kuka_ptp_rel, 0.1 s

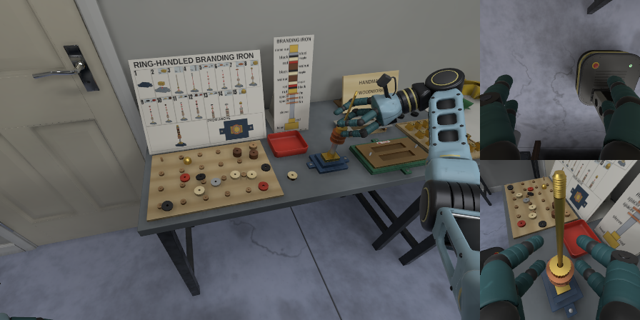R joints 52 40 7 50 80 -108 12, 568 -403 944, 31 79 -53, 93 -36 0, 39, tips 19 -27 131, 19 28 131, -19 28 131, -19 -28 131. L joints 85 114 -105 144 -105 76 -59, 251 369 789, 0 0 -100, 0 -100 0, 112, tips 19 66 131, 19 -66 131, -19 -66 131, -19 66 131. Torso joints 599. Base. Head -12 45. Camera 132 -17 1302, 69 -15 -71, -21 -98 0

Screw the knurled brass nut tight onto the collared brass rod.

R: GRIP(32.2)
